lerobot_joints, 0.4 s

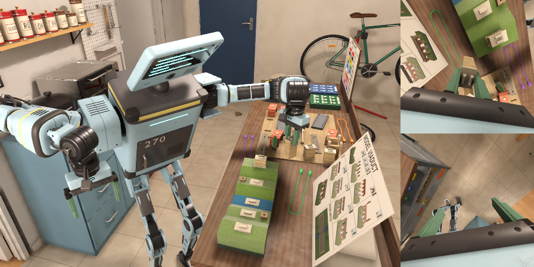R joints 8 122 26 116 119 -81 36, 411 -369 216, 0 0 -100, 0 -100 0, 110. L joints 116 66 -70 106 95 -110 -50, 464 379 191, 0 1 -100, -100 2 0, 29. Torso joints 405. Base. Camera 1127 -441 788, -75 45 -48, 54 84 -5
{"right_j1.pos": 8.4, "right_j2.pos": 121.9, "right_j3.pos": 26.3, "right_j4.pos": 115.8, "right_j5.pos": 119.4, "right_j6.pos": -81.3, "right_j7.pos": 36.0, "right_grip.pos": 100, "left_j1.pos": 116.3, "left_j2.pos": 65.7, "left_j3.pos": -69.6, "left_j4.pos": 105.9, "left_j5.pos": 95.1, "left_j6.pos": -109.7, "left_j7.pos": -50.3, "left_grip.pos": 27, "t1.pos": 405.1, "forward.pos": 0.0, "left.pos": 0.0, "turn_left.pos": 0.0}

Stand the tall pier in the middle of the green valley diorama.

{"right_j1.pos": 8.2, "right_j2.pos": 121.9, "right_j3.pos": 26.2, "right_j4.pos": 115.8, "right_j5.pos": 119.4, "right_j6.pos": -81.2, "right_j7.pos": 36.0, "right_grip.pos": 100, "left_j1.pos": 119.9, "left_j2.pos": 56.4, "left_j3.pos": -74.9, "left_j4.pos": 107.8, "left_j5.pos": 96.8, "left_j6.pos": -106.5, "left_j7.pos": -55.6, "left_grip.pos": 0, "t1.pos": 405.9, "forward.pos": -0.2, "left.pos": 0.1, "turn_left.pos": 0.0}
